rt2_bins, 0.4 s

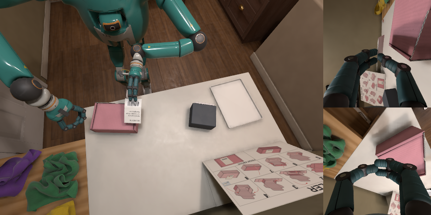R 647 -128 136, 19 21 -96, -82 57 -4, 0, tips 0 -7 129, 12 3 130, -12 3 130. L 554 107 149, 98 -12 -17, -17 2 -99, 0, tips 0 8 146, 12 -6 146, -12 -6 146. Base. Camera 836 217 751, -36 2 -93, 7 100 0

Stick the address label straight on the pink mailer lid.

0 128 128 128 128 128 128 255 128 128 128 128 128 128 128 128 128 133 61 123 128 128 133 254 128 128 128 128 128 128 128 128 128 128 128 128
